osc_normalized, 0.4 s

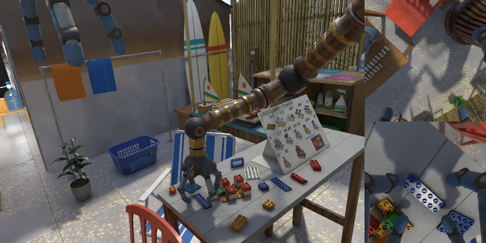R 573 32 36, 0 0 -100, 98 -22 0, 97, tips 0 -58 179, 58 0 179, 0 58 179, -58 0 179. L 368 479 633, 0 0 -100, 0 -100 0, 195, tips 0 110 179, 110 0 179, 0 -110 179, -110 0 179. Base. Camera -65 571 642, 75 -57 -33, -63 -77 -10

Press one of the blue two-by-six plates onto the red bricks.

[0.000, 0.006, -0.090, 0.000, 0.000, 0.000, 0.01, 0.000, 0.000, 0.000, -0.007, 0.000, -0.004, 0.000, -0.013, -0.003, 0.007, 0.000, -0.004, 0.000, 0.000, 0.000, 0.000, 0.000, 0.000, -1.00, 0.000, 0.000, 0.000, 0.000, 0.000, 0.000, 0.000, 0.000, 0.000, 0.000, 0.000, 0.000, 0.000, 0.000, 0.000]
